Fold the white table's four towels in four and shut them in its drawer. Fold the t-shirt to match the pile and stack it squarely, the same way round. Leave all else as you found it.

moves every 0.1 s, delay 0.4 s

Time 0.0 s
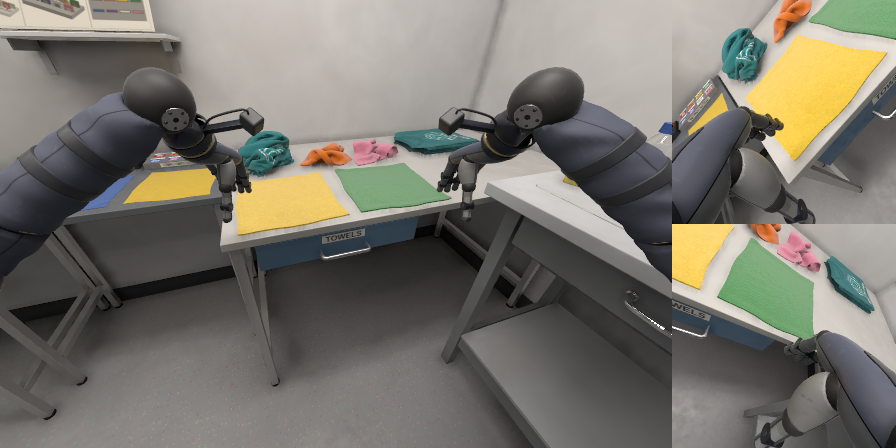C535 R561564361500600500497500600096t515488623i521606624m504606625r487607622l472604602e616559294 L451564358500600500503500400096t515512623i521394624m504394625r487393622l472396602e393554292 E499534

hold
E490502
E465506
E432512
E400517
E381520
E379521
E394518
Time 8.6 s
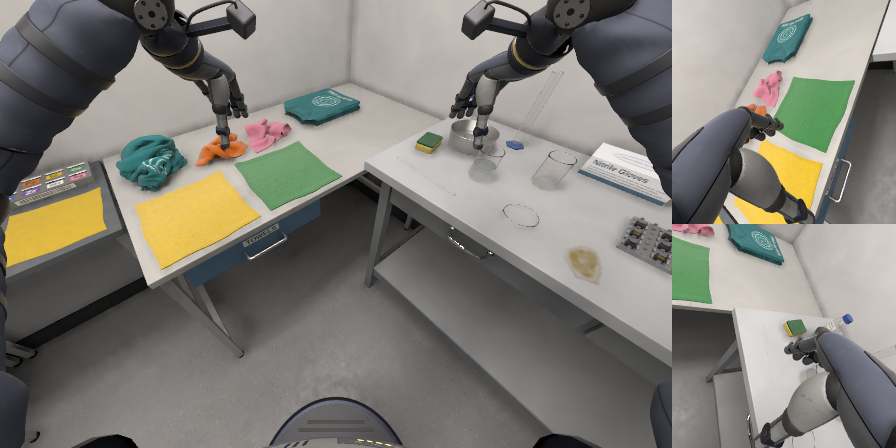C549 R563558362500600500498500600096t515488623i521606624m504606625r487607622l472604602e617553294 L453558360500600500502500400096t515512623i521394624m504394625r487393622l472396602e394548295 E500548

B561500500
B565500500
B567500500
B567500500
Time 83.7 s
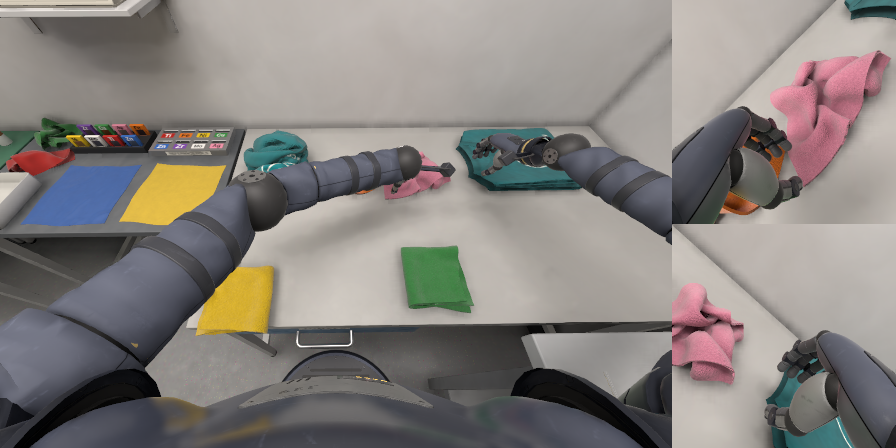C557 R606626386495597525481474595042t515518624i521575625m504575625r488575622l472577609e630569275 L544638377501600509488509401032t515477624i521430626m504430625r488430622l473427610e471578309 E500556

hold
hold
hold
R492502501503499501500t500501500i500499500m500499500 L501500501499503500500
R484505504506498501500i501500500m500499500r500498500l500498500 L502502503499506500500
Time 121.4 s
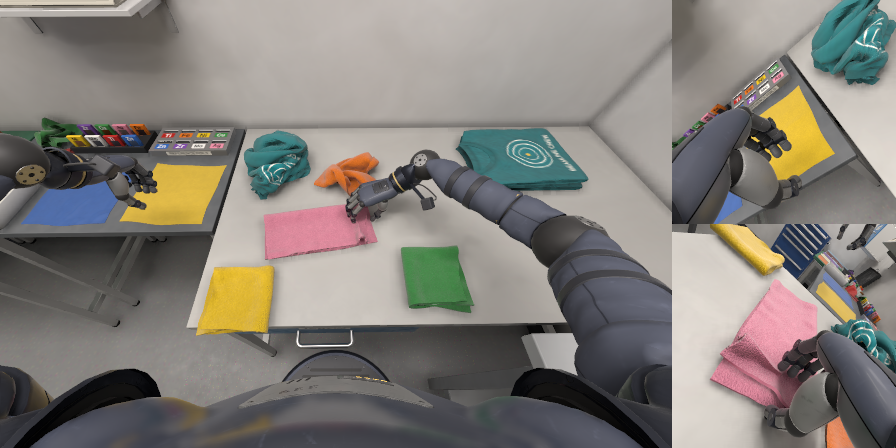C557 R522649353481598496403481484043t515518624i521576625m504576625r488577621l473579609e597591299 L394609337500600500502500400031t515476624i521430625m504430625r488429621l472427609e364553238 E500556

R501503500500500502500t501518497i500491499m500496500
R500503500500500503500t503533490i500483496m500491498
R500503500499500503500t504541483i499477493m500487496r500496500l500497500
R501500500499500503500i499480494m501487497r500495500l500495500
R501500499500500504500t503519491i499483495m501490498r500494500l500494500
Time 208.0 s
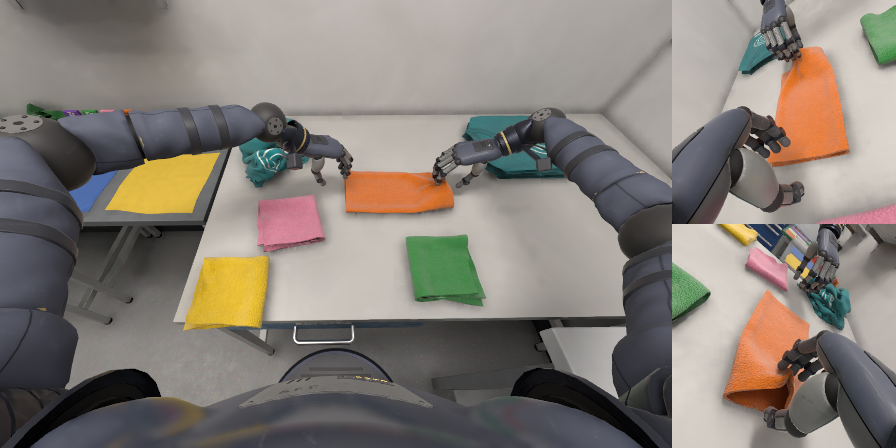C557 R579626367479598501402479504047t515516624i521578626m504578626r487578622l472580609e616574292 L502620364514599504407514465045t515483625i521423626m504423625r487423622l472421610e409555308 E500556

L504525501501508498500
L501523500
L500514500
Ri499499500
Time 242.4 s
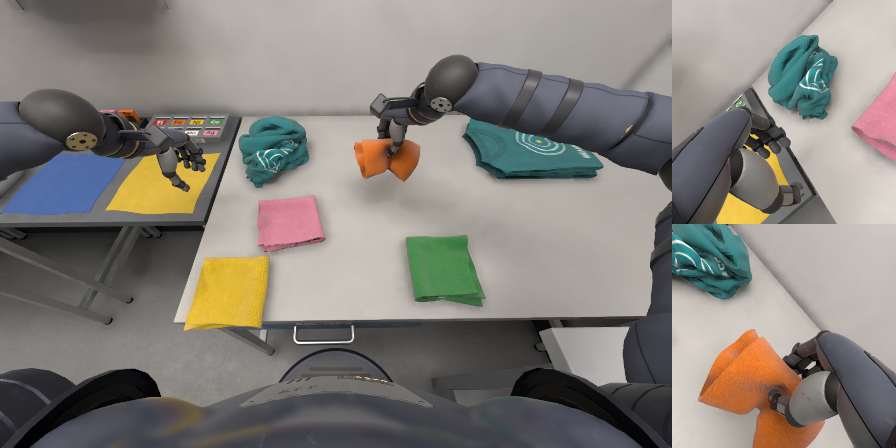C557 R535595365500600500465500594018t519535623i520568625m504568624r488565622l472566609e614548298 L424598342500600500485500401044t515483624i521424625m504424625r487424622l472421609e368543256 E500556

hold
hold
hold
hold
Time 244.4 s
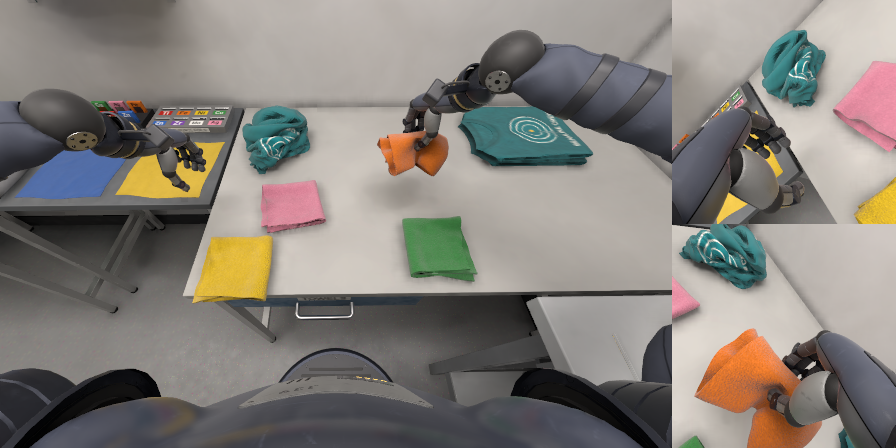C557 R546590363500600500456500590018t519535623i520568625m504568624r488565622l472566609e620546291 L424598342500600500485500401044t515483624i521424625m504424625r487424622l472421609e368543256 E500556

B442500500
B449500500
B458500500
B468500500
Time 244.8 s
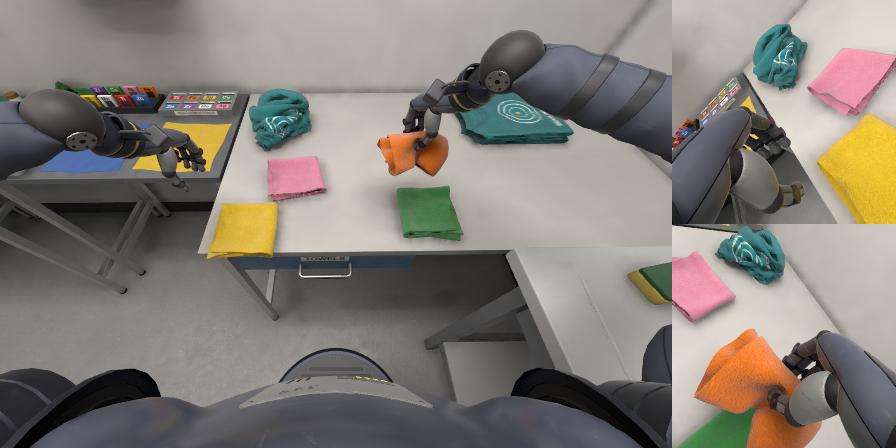C557 R546590363500600500456500590018t519535623i520568625m504568624r488565622l472566609e620546292 L424598342500600500485500401044t515483624i521424625m504424625r487424622l472421609e368543257 E500556

B479500500
B491500500
hold
hold
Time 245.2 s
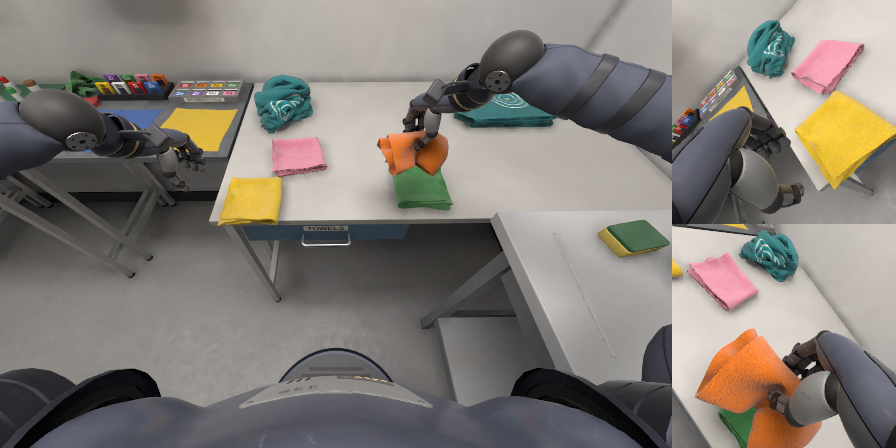C557 R546590363500600500456500590018t519535623i520568625m504568624r488565622l472566609e620546293 L424597343500600500485500401044t515483624i521424625m504424625r487424622l472421609e368543257 E500556

B500500500
hold
hold
hold
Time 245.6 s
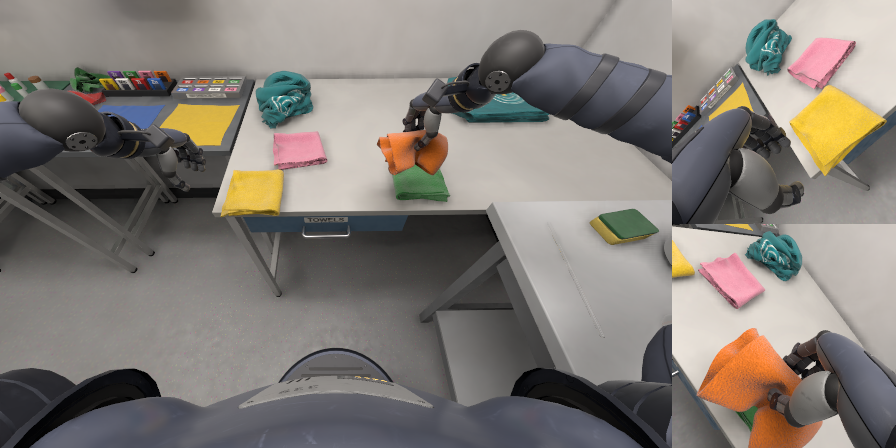C557 R546590363500600500456500590018t519535623i520568625m504568624r488565622l472566609e620546292 L424598342500600500485500401044t515483624i521424625m504424625r487424622l472421609e368543257 E500556

hold
L508507494501500500500
L518514486502499500500
L527521479503499500500
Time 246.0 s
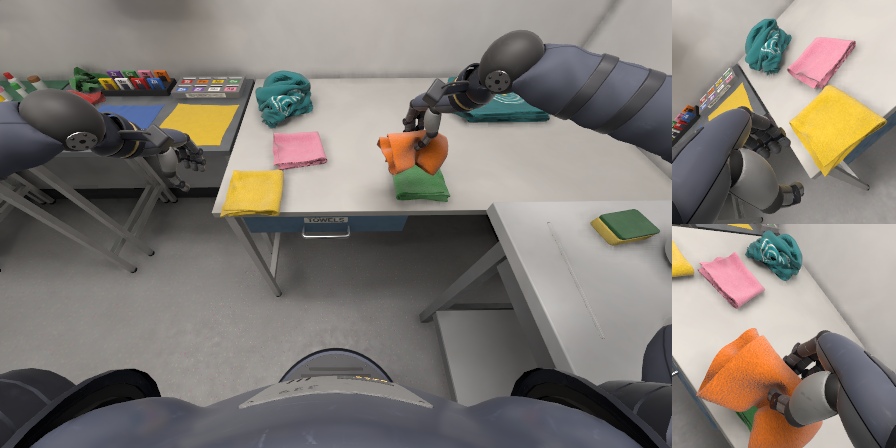C557 R546590363500600500456500590018t519535623i520568625m504568624r488565622l472566609e620546292 L424598342500600500485500401044t515483624i521424625m504424625r487424622l472421609e368543257 E500556

L532526477504499499500
L534530479505499499500
L533531482505499499500
L532532485506498499500
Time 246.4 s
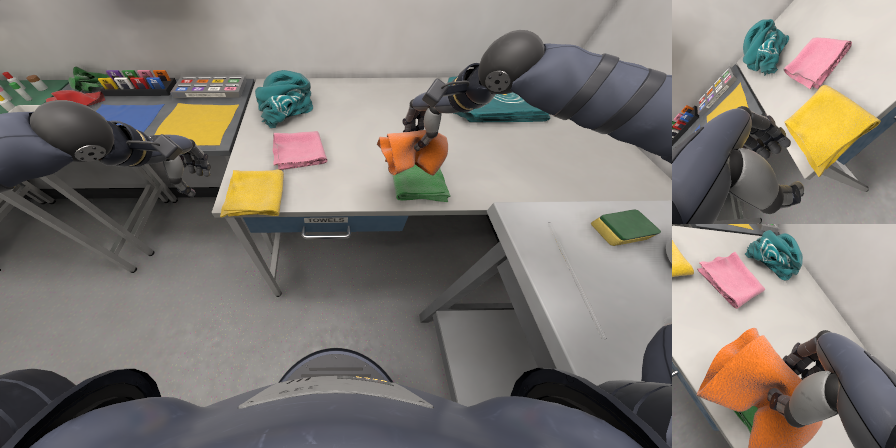C557 R546590363500600500456500590018t519535623i520568625m504568624r488565622l472566609e620546291 L428601340500600501486501401044t515483624i521424625m504424625r487424622l472421609e368544257 E500556

L530533487509498499500l500501500e515515533
L529535489513498499500t500499500
L529537491516498498500t500501500r500501500
L529538492517498498500t501496500i500503500m500502500
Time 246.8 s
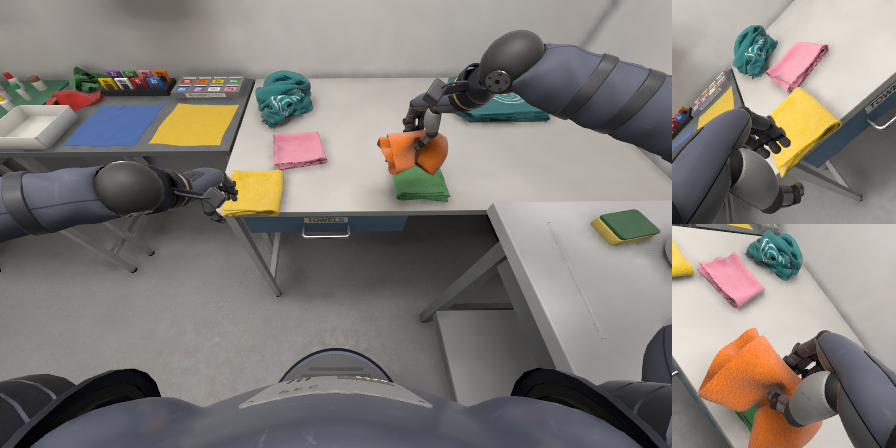C557 R546590363500600500456500590018t519535623i520568625m504568624r488565622l472566609e620546292 L442613331501600508488508401044t515483624i521424625m504424625r487424622l472421609e370547263 E500556

L528537493517498498500t500499500i500501500m500501500e531549529
L527533495518498498500t501495500i500502500m500502500e533548524
L527530496518499498500t500500501i500499500m500501500e535548517
L526526497517499498500m500500499e534548508
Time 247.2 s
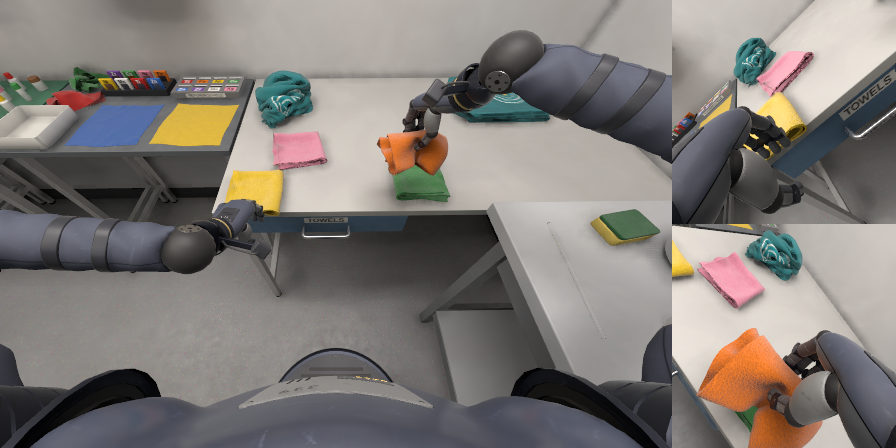C557 R546590363500600500456500590018t519535623i520568625m504568624r488565622l472566609e620546292 L455629327501597526491526404043t515483624i521424625m504424625r487424622l472422609e377558278 E500556

L525523498517498499500t500501500m500499500l500501500e530550497
L524521499517498499500e527550488
L522520500517498499500i500501500m500500501r500501500e528544487
L521518501517498499500m500501500e529538488
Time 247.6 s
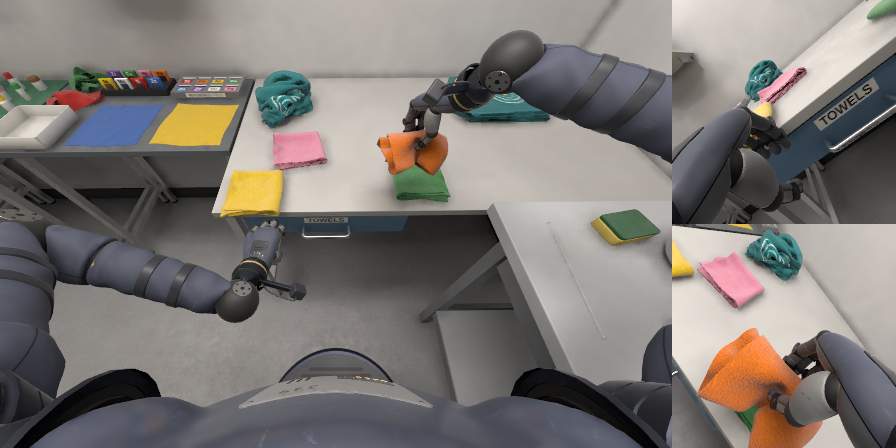C557 R546590363500600500456500590018t519535623i520568625m504568624r488565622l472566609e620546292 L467643326503586550495550414038t515480624i521426625m504426625r487424622l472422609e392580289 E500556

L522517501517498499500t500499500l500501500e529535486
L521515502517498500500e529532483
L519513503517498500500r500501500e529528483
L517512506517498500500i500501500m500501500e530525484
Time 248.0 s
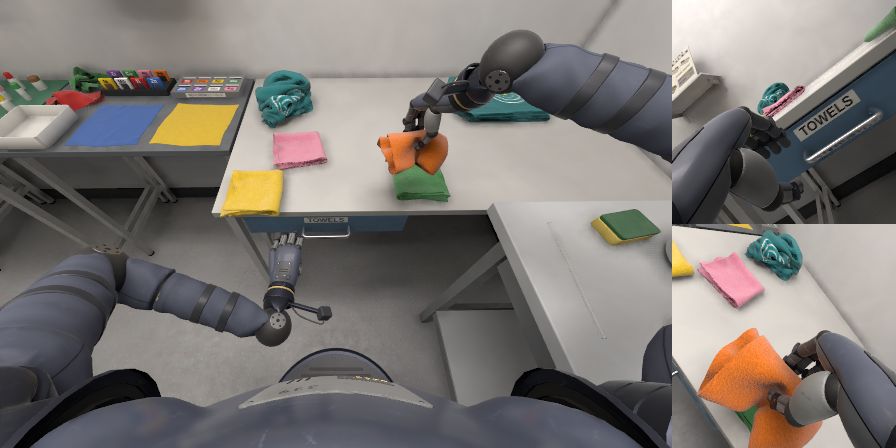C557 R546590363500600500456500590018t519535623i520568625m504568624r488565622l472566609e620546292 L478652326502571571498571429040t515480624i521425625m504425625r487425622l472423609e405601286 E500556

L516511509516498500500e530521485
L512508509513499500500e525515488
L508505506509500500500e517510492
L504503503
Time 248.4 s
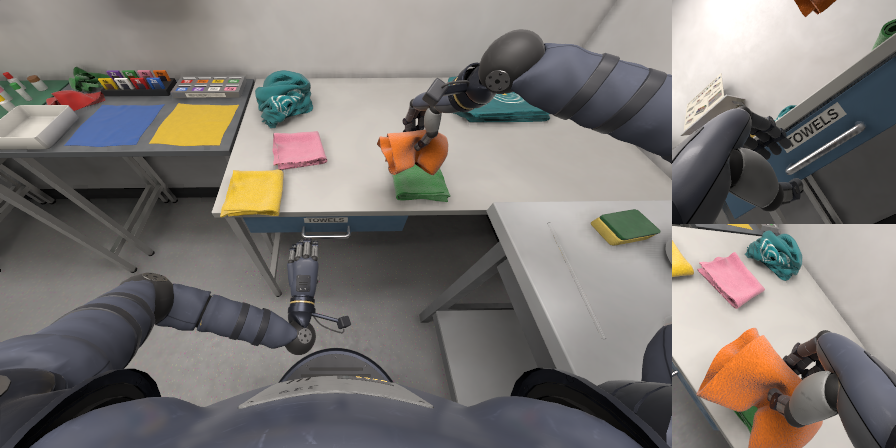C557 R546590363500600500456500590018t519535623i520568625m504568624r488565622l472566609e620546292 L488659328499547588500588453038t515480624i521426625m504426625r487426622l472424609e421618278 E500556

hold
hold
hold
hold
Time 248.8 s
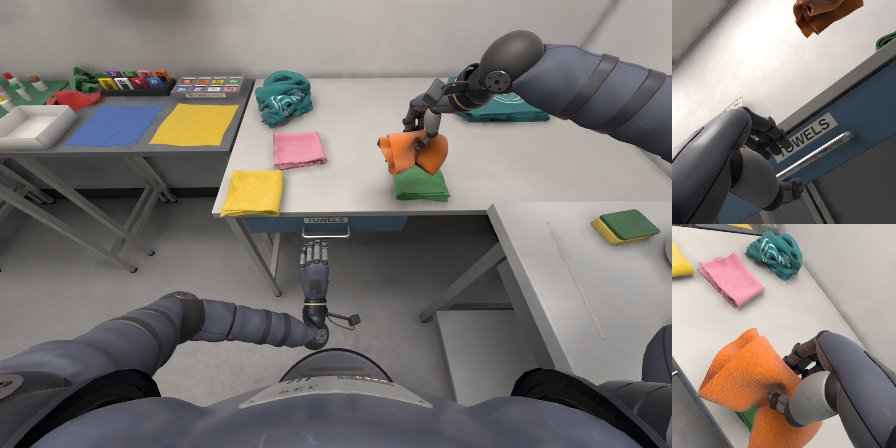C557 R546590363500600500456500590018t519535623i520568625m504568624r488565622l472566609e620546292 L492661332498532595500595468038t515480624i521427625m504427625r487426622l472424609e429622274 E500556

L502499504501499500500r500501500l500501500
L505498510502499499500r500502500l500502500
L507498515503500499500t500494499i500503499m500501499
L506499518503500500500t500497500i500503500m500503500r500502500l500503500
L503501520t500492499i500504500m500502500
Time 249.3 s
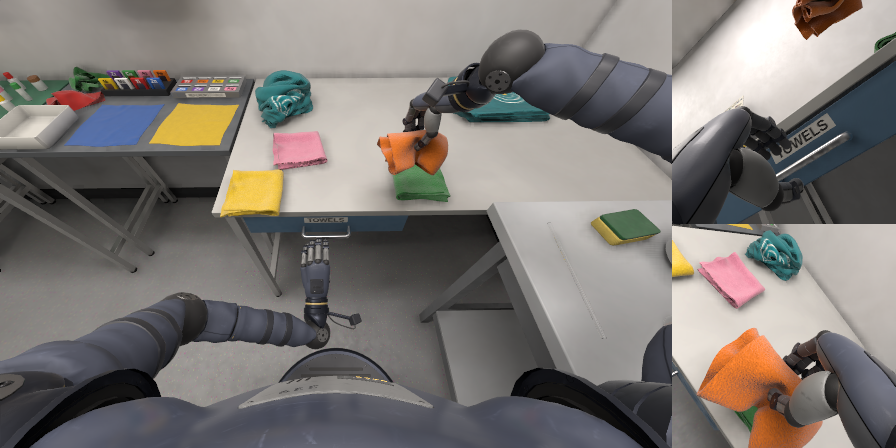C557 R546590363500600500456500590018t519535623i520568625m504568624r488565622l472566609e620546292 L492661332498531595500595469038t515480624i521427625m504427625r487426622l472424609e429622274 E500556

L501503520t500500501i500501501m500502501r500501500
L500504516t500497500i500501500m500501500r500501500
L500504511t500503500
Lt500502500
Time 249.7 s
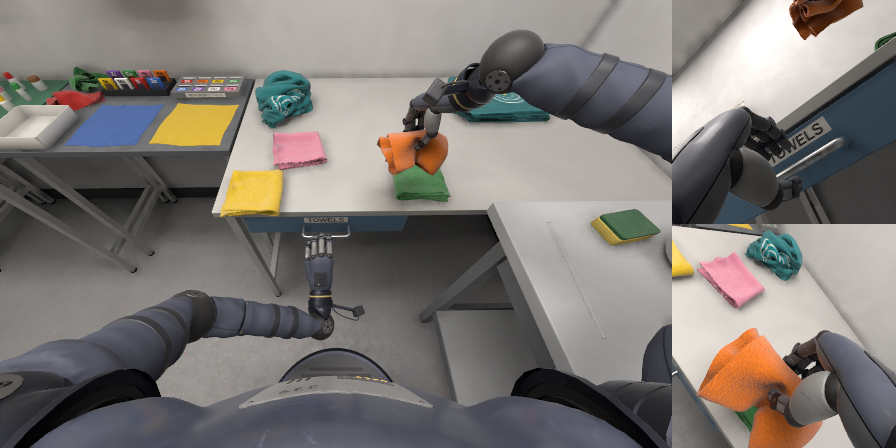C557 R546590363500600500456500590018t519535623i520568625m504568624r488565622l472566609e620546292 L495661338497528596501596472032t515476624i521429625m504428625r487428622l472426609e434622276 E500556

L499501501i500499500
hold
hold
hold
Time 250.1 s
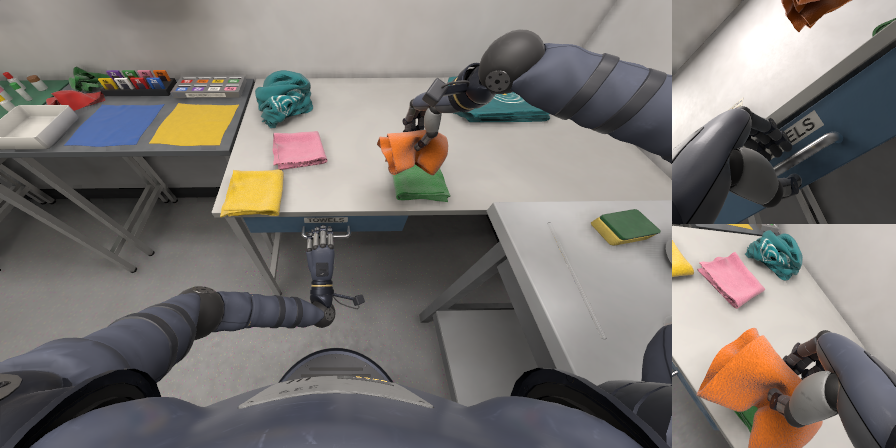C557 R546590363500600500456500590018t519535623i520568625m504568624r488565622l472566609e620546292 L495662346497527596501596473029t515475624i521431625m504430625r487430621l472427609e437622277 E500556

hold
Lt500497500i500501500r500503500l500503500
Lt501488497i500506499m500503499
Lt500496499i500502500m500501500r500502500
Lt501488497i500507499m500504499
Lt499505502i500499501m500501501r500502500l500503500
Lt500493499i500505499m500502500
Lt499505502i500500501m500502501r500502500
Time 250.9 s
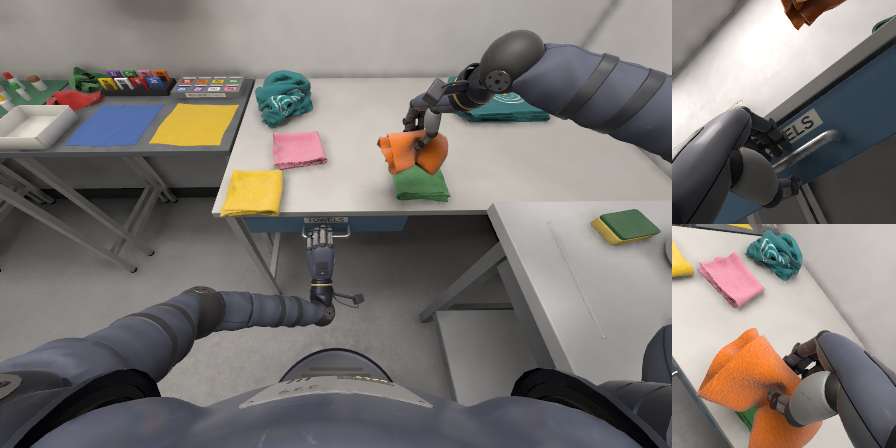C557 R546590363500600500456500590018t519535623i520568625m504568624r488565622l472566609e620546292 L495663346497527596501596473023t516470623i521433625m504431625r487432621l472430609e437622277 E500556

Lt501493498i500505499m500502499
Lt501486495i500508497m500505498r500503500l500503500
Lt500501500i500501500m500501500
Lt500494499i500503500m500502500r500506500l500505500
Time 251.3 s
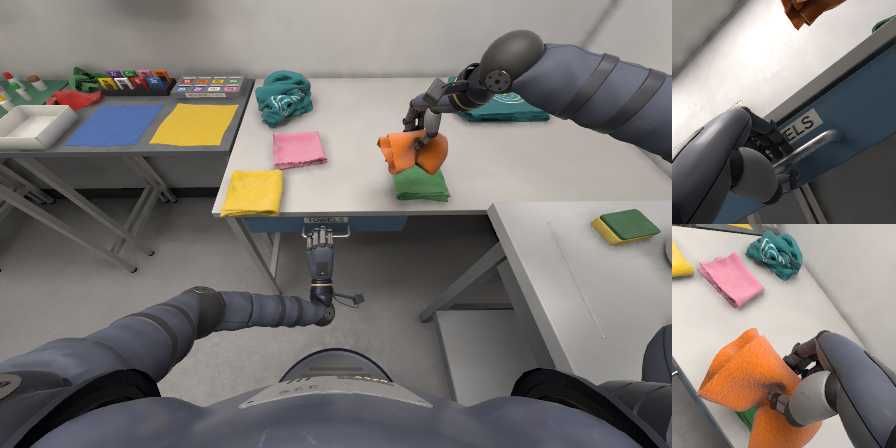C557 R546590363500600500456500590018t519535623i520568625m504568624r488565622l472566609e620546292 L495663346497527596501596473019t515469624i521435625m504433625r488434621l472432609e437622277 E500556

Lt501485494i499506498m500504499
Lt502479491i499511496m500506498r500503500
Lt502484494i500506498m500503499
Lt499509503i501491503m500498502r500497500l500497500
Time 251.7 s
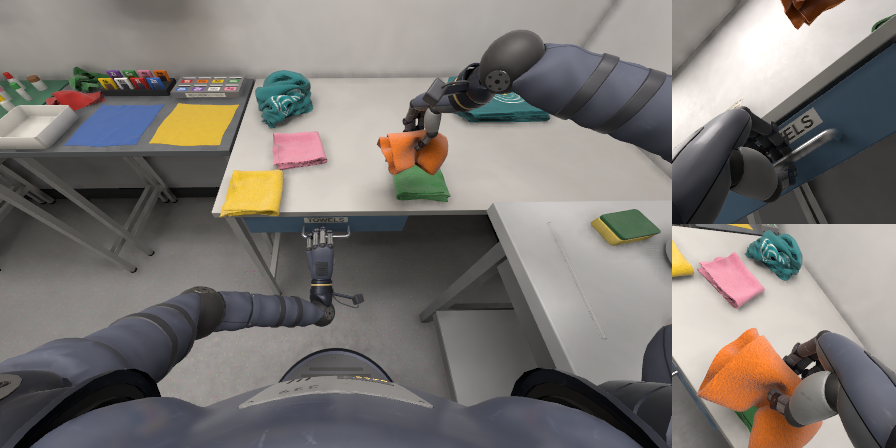C557 R546590363500600500456500590018t519535623i520568625m504568624r488565622l472566609e620546291 L495663346497528596501596472008t516462622i521442623m504437624r488436621l472435609e437622277 E500556

Lt499505502i501494502r500502500l500502500
Lt501491497i500501500m500501500
Lt503476490i499512496m500505498
Lt503478491i499511496
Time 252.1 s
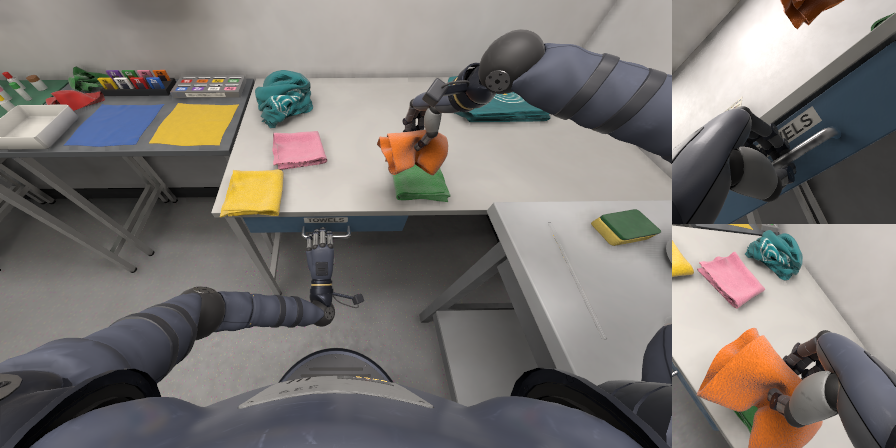C557 R546590363500600500456500590018t519535623i520568625m504568624r488565622l472566609e620546291 L495663346497528596501596472001t516460621i520446622m504441623r488440621l472438609e437622277 E500556

Lt502481493m500504499r500502500l500502500
Lt501486495i500504499m500501500
Lt502477489i500509496m500503499
Lt503474487i500511496m500503499
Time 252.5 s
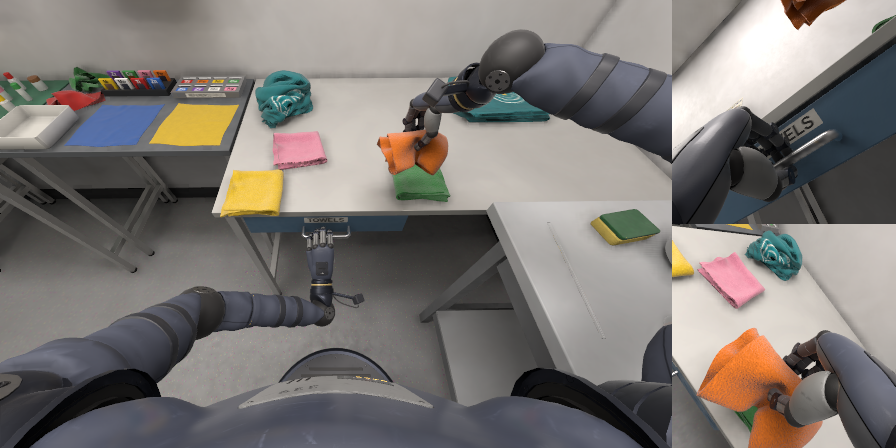C557 R546590363500600500456500590018t519535623i520568625m504568624r488565622l472566609e620546292 L495663346497528596501596472003t516461622i521445623m504441624r488442621l472440609e437622277 E500556

Lt504468481i499514493m500505497
Lt505467481i499514493l501502500
Lt505466480i499516492m500505498r500502500
hold
